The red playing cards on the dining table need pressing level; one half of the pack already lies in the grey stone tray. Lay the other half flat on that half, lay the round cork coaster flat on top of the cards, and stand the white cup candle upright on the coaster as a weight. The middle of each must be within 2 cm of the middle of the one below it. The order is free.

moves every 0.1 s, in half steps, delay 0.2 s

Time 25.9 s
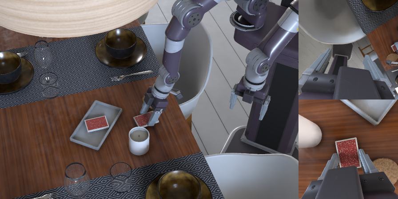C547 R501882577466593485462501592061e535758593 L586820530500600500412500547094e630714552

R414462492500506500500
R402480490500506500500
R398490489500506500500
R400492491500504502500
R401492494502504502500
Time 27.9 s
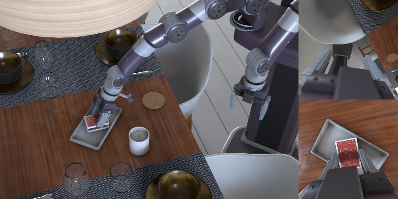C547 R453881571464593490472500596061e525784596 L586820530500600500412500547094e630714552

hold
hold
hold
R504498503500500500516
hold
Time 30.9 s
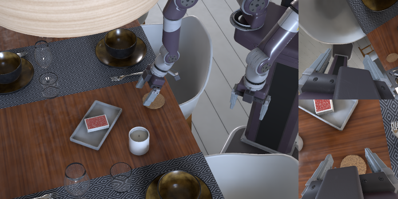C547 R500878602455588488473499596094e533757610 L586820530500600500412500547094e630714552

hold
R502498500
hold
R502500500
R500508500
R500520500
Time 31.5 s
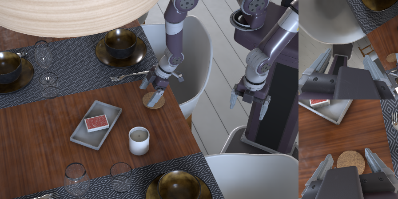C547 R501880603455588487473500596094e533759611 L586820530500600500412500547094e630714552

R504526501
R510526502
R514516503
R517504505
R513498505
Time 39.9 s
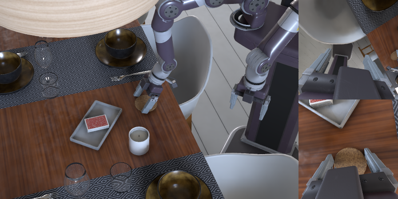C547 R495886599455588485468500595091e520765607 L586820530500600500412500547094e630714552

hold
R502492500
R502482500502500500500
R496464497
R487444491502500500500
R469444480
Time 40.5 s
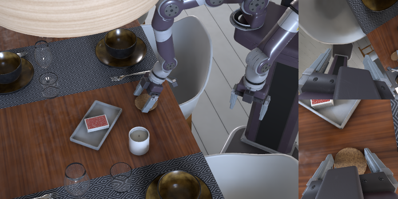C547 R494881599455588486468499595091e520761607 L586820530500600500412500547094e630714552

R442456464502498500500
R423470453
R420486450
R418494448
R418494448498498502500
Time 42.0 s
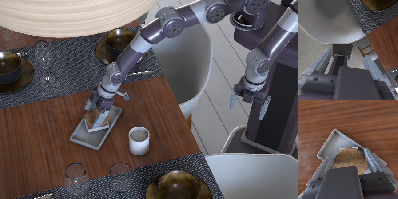C547 R446875569457589484465500594091e521778596 L585820530500600500412500547094e630714553

hold
hold
R504504501
R504510501
R504514501
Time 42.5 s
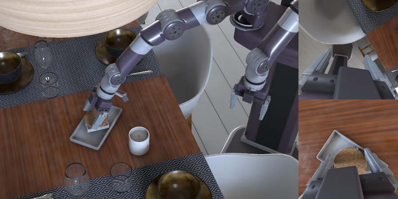C547 R446877569456588484465500594091e522779596 L586820530500600500412500547094e630714552

R504514503498500502500
R502510502
R502508500
hold
R504498501
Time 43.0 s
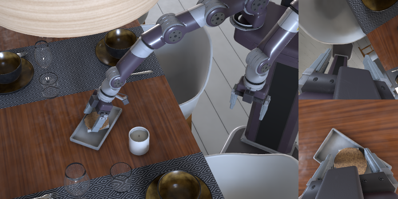C547 R446881569456588483465501594091e522784596 L586820530500600500412500547094e630714553

hold
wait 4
R504496501
hold
hold
R504496501500500500503
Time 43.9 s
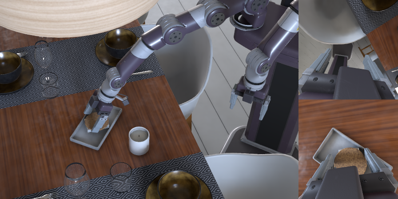C547 R446881569456588483465501594091e522784596 L586820530500600500412500547094e630714552

hold
hold
hold
R502482500502498498500
R500464500507494495500
R503440494507492493500
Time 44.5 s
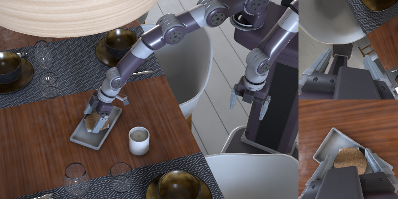C547 R447880569456588483465500594094e522783596 L586820530500600500412500547094e630714552

R515424487507490493500
R540426469506488491500
R568442452506488491500
R586466443504486491500
R594484443502486488500
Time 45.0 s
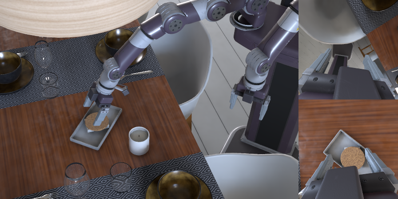C547 R452864563463592485456497590094e523763591 L586820530500600500412500547094e630714552

R597494441502488488500
R597496441504488489500
R592498446504486489500
R584502453504486489500
R562506465504488491500
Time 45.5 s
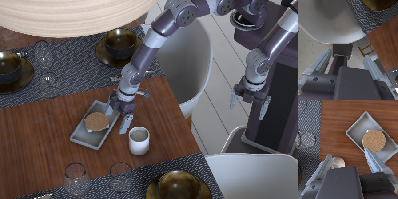C547 R476861547474595484446499584094e531752580 L586820530500600500412500547094e630714553

R538510481503492493500
R518506491503496496500
hold
R504498501
hold
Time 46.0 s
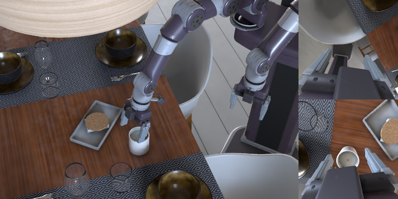C547 R487863540480597486439499579094e534752575 L586820530500600500412500547094e630714553

hold
hold
R511492506500498500500
R522488510
R536484515500498500500
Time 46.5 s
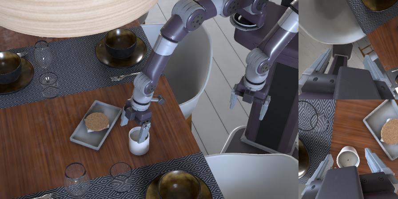C547 R488862541481597486439500579094e534751576 L586820530500600500412500547094e630714553

R543488520500498500500
R532502516500498500500
R513512505
R506512501
hold
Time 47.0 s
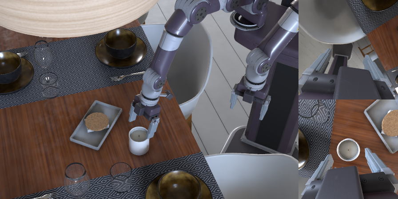C547 R496862544481597485438500578094e536746576 L586820530500600500412500547094e630714553

hold
hold
R498508500
R494522497
R493536495
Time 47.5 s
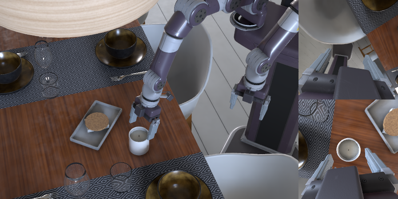C547 R495864544481597485438500578094e536748575 L586820530500600500412500547094e630714553

R491542494498500500500
R495534495
R498520498
R500508498
hold
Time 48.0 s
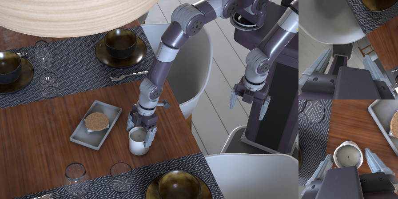C547 R493873543482597485438501578094e534758575 L585820530500600500412500547094e630714553

hold
hold
R502498502500500500478
hold
hold
hold
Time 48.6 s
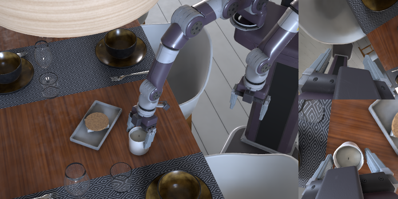C547 R493874543482597485438501578077e534758575 L586820530500600500412500547094e630714553

R504496501500500500493
R504496501500500500504
R502496500
hold
hold
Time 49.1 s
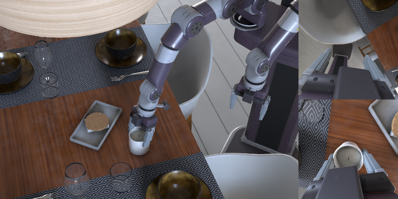C547 R493874543482597485438501578077e534758575 L586820530500600500412500547094e630714553

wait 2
R502484500500504500500
R500470502498508500500
R490450508498510500500
R478436520500512500500
R453442536502512502500
R428458549502512502500
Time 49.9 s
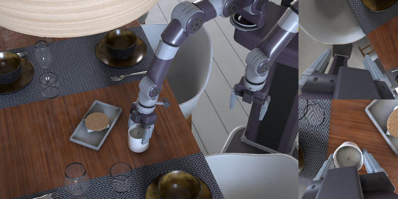C547 R491866544481597485443502582077e534750577 L586820530500600500412500547094e630714553

R416476557502514502500
R415488559502514502500
R414492559500514502500
R416492557500514502500
R422494555502514502500
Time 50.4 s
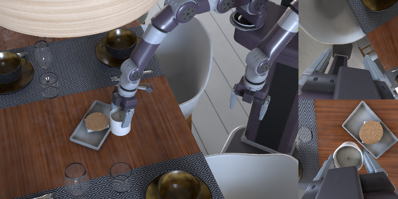C547 R470859558479597489453500588077e526754588 L585820530500600500412500547094e630714553

R431500550502512502500
R453506534500512502500
R474510518500510502500
R490504508
hold
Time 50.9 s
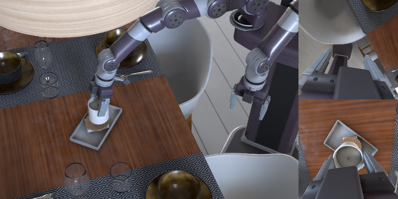C547 R452861570478597492464500593077e521768595 L585820530500600500412500547094e630713553

R502494500
hold
hold
R504502501
R506510499
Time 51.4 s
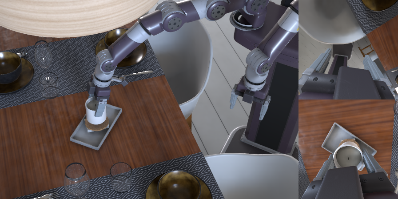C547 R451862570477597492465500594077e521769595 L586820530500600500412500547094e630714553

R506514499498500502500
R504514501
R504512503
R504508501
hold
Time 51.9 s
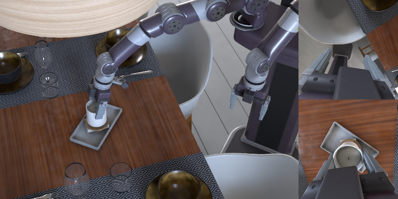C547 R451866570477597491465500594077e521773596 L586820530500600500412500547094e630714553

hold
R504498501500500500517
hold
hold
hold
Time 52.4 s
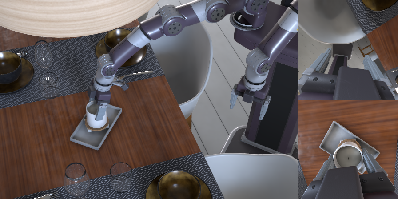C547 R452867570477597491465500594094e521774596 L586820530500600500412500547094e630714552

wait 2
R508482501
R511464504
R523440508
R536422513
R552420518
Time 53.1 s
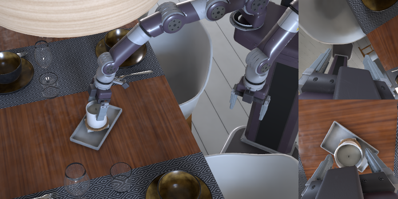C547 R453862571477597491465500594094e521763595 L585820530500600500412500547094e630714552

R561432522
R551452520
R534470513
R517486507
R507496503
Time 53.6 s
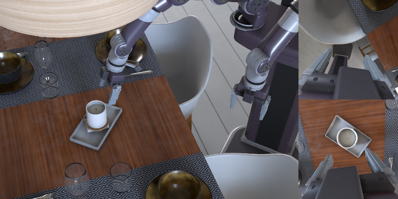C547 R465845575476597491465500594094e526739597 L586820530500600500412500547094e630714552

hold
hold
hold
hold
hold
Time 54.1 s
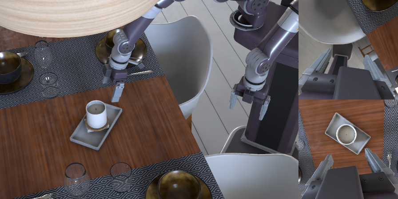C547 R466844576477597491465500594094e526738598 L586820530500600500412500547094e630714552

hold
hold
hold
hold
hold
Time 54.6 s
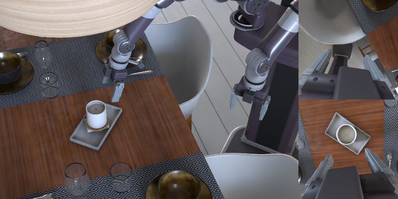C547 R466844576477597491465500594094e526738598 L586820530500600500412500547094e630714552

done
